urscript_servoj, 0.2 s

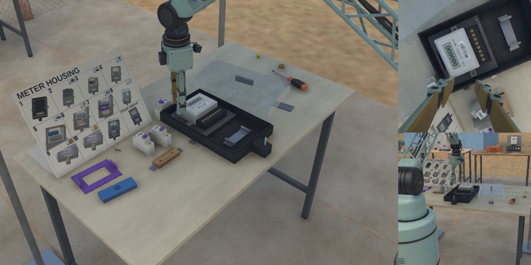R joints -5 54 75 0 51 -53, 972 82 108, 0 0 -100, -85 52 0, 58. Torso joints 158. Camera 82 963 966, 52 -58 -62, -74 -67 0
servoj([-0.0878, 0.9474, 1.3060, -0.0049, 0.8926, -0.9278])
rq_move(170)
set_torso([0.158])

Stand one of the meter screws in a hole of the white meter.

servoj([-0.1111, 0.9568, 1.2859, 0.0013, 0.8958, -1.1962])
rq_move(204)
